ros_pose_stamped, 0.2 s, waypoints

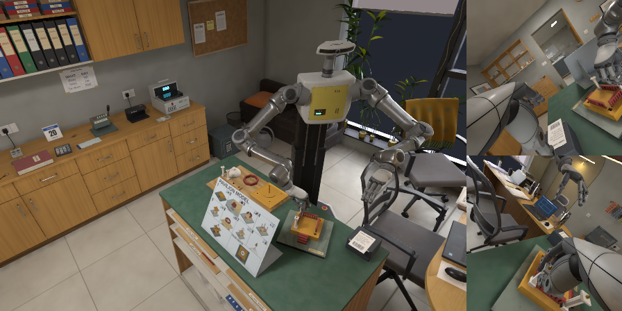R 595 -264 101, 3 7 -100, 46 88 8, 3, tips 18 47 131, 26 67 134, 5 66 131, -11 43 71. L 697 29 232, 28 -31 -91, -62 67 -42, 104, tips 9 10 133, 25 -112 135, 6 -113 135, -11 -113 131. Base. Camera 1665 -641 1183, -83 3 -56, 7 100 -5
right_pose: {position: {x: 0.5953, y: -0.2644, z: 0.1007}, orientation: {x: 0.238, y: 0.971, z: 0.037, w: 0.007}}
right_gripper: {position: 0.0033}
right_thumb: {thumb_x: 0.0182, thumb_y: 0.0469, thumb_z: 0.1308}
right_index: {index_x: 0.0262, index_y: 0.0671, index_z: 0.1339}
right_middle: {middle_x: 0.0055, middle_y: 0.0657, middle_z: 0.1312}
right_ring: {ring_x: -0.0107, ring_y: 0.0431, ring_z: 0.0710}
left_pose: {position: {x: 0.6966, y: 0.0291, z: 0.2318}, orientation: {x: -0.357, y: 0.909, z: -0.199, w: 0.078}}
left_gripper: {position: 0.1037}
left_thumb: {thumb_x: 0.0088, thumb_y: 0.0100, thumb_z: 0.1331}
left_index: {index_x: 0.0249, index_y: -0.1124, index_z: 0.1349}
left_middle: {middle_x: 0.0065, middle_y: -0.1126, middle_z: 0.1353}
left_ring: {ring_x: -0.0114, ring_y: -0.1132, ring_z: 0.1313}
base: {forward: 0.0000, left: 0.0000, turn_left: 0.000}

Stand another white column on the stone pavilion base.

right_pose: {position: {x: 0.5953, y: -0.2644, z: 0.1005}, orientation: {x: 0.238, y: 0.971, z: 0.037, w: 0.007}}
right_gripper: {position: 0.0015}
right_thumb: {thumb_x: 0.0182, thumb_y: 0.0468, thumb_z: 0.1308}
right_ring: {ring_x: -0.0107, ring_y: 0.0427, ring_z: 0.0714}
left_pose: {position: {x: 0.6965, y: 0.0291, z: 0.2319}, orientation: {x: -0.357, y: 0.909, z: -0.200, w: 0.078}}
left_thumb: {thumb_x: 0.0088, thumb_y: 0.0099, thumb_z: 0.1331}
left_index: {index_x: 0.0249, index_y: -0.1125, index_z: 0.1348}
left_middle: {middle_x: 0.0065, middle_y: -0.1125, middle_z: 0.1353}
base: {forward: -0.0001, left: 0.0000, turn_left: 0.000}
